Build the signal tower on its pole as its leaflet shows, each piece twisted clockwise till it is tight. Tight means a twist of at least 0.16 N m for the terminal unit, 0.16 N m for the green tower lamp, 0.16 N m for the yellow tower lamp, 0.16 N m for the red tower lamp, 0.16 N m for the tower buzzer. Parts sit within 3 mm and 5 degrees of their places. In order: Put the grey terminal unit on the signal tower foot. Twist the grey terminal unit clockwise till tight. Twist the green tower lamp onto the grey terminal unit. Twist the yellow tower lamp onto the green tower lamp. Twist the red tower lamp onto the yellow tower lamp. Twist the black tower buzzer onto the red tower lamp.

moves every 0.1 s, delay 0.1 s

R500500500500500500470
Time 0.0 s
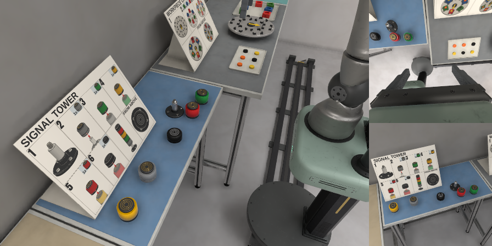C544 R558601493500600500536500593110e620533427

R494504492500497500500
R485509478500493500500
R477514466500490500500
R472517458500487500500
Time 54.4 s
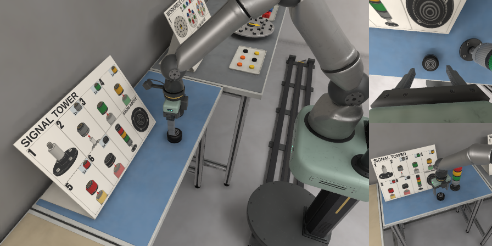C544 R495669415500600500517500598080e566556422

R500502500
R500513501e493507504
R500526500
R499531501
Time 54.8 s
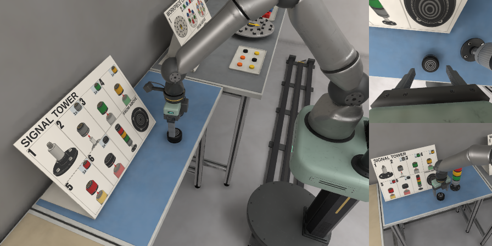C544 R495675415500600500518500598080e564558423

R500527500
R500519500
R500510500500500500469
R500504500
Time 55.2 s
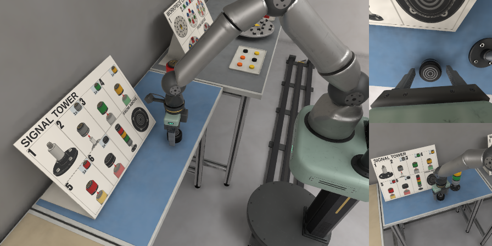C544 R495684415500600500518500598072e560563423

hold
hold
hold
R500500500500500500493
R500500500500500500504
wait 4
R500494500
R500485500500498500500
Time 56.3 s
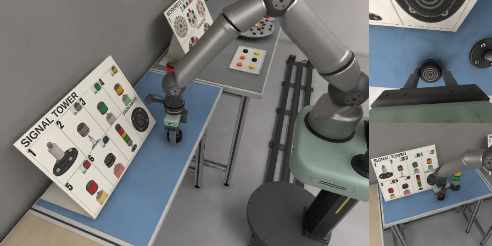C544 R495683415500600500518500598055e560562423

R500471501500491500500
R500459502500484500500
R500450505500477500500
R500445506500472499500
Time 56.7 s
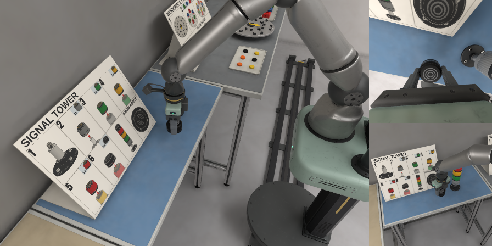C544 R495666416499600500494500600055e568555426

R500444508500469499500
R499445510500467500500
R499445514500466500500
R499446517500466500500
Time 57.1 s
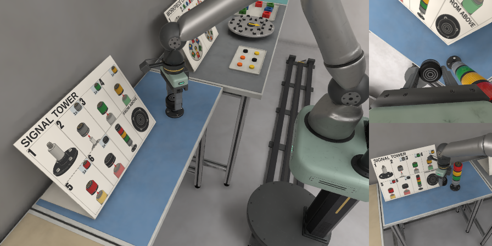C544 R495641421500600500447500585055e578548430

R499449523500466500500
R499455530500467500500
R499468540500469499500
R498482547500470500500
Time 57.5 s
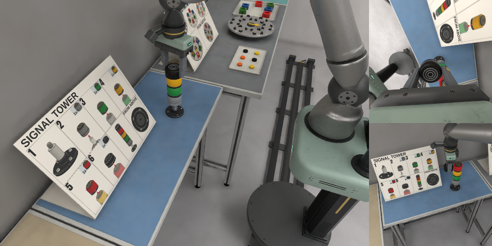C544 R494622434500600500412500548055e583546435

R498499543500476500500
R499510533501482500500
R499511521501489500500
R499507512500494500500
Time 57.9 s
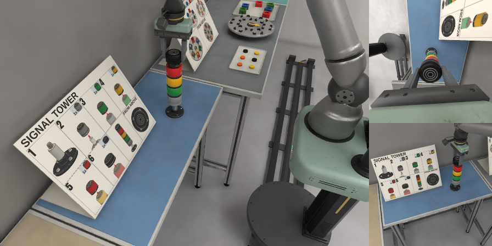C544 R494624449500600500402500521055e583549442

R499504505
hold
hold
hold
R500504500
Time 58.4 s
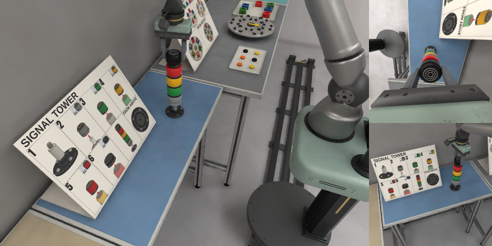C544 R494625450500600500402500519055e582549443

R501508501
R500509501
R500507500
R500504500500502500500
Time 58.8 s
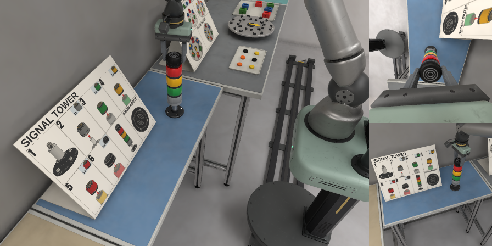C544 R494628451500600500402500519055e582550444

R500502500500506500500
R500501500500517500500
R500501500500529500500
R501501500500541500500
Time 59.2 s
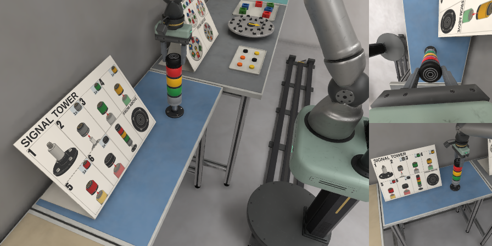C544 R494628451500600500407500537055e582549442

R501501500500548500500
R500501500500551500500
R500501500500552499500
R500501499500551500500
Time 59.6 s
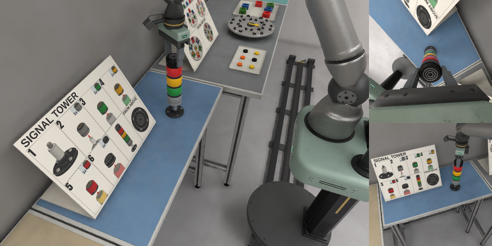C544 R494628451500600500457500590055e581548437

R501501499500551500500
R501501500500552500500
R500501500500552499500e498500494
R500501499500552499500
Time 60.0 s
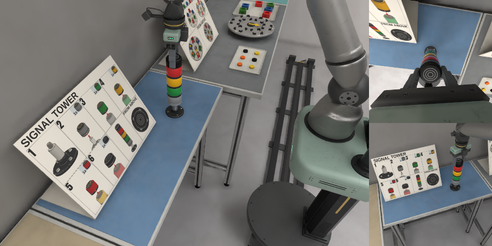C544 R494629450500600500534500594055e580547433

R500501499500552500500
R501501499500551500500
R500502500500551500500
R500502500500552500500
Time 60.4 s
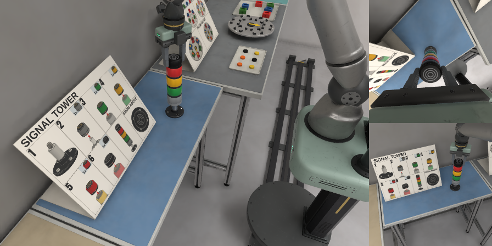C544 R494629450500600500591500541055e579547429

R500501499500550500500
R500501499500538500500
R500501499500525500500
R500501500499513500500
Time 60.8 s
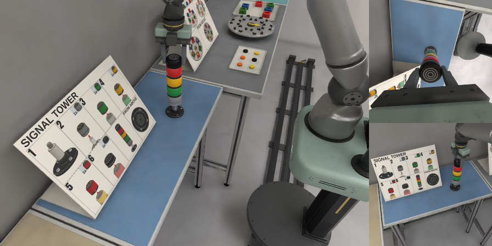C544 R494629450500600500598500479055e578547426

hold
hold
hold
R501501500500502499515
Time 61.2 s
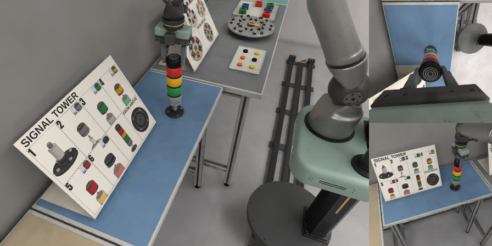C544 R494629450500600500596500473055e578547426

hold
hold
hold
R500495500500500500515
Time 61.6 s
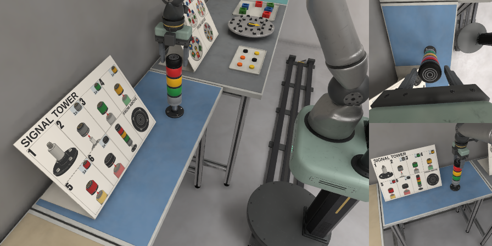C544 R494629450500600500596500471070e578547426

R500486500
R503474500
R507463498
R515462496
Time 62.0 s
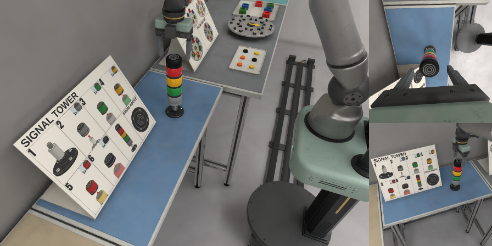C544 R495618450500600500596500471085e581545425

R526470493
R530481492
R525491494
R515498497500500500500
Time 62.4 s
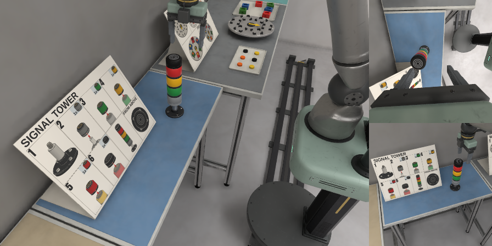C544 R507609447500600500596500471085e593539422

R506500498
hold
hold
hold
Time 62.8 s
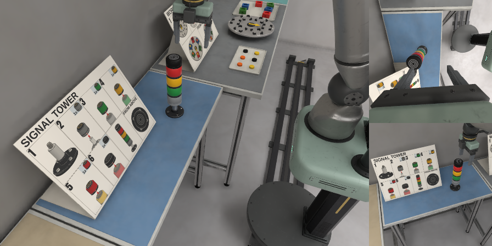C544 R508609446500600500596500471085e595538422

hold
hold
hold
hold
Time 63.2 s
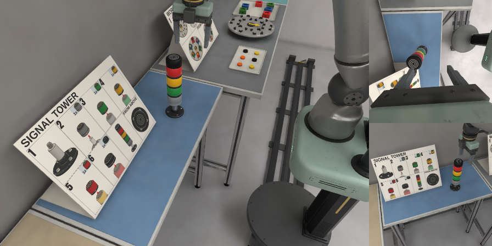C544 R508609446500600500596500471085e595538422

hold
hold
hold
hold
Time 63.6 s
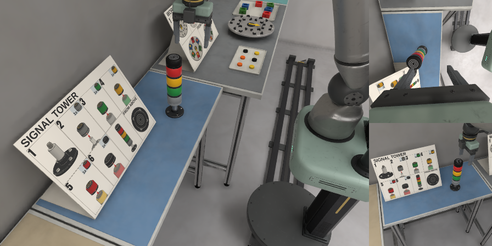C544 R508609446500600500596500471085e595538422

done
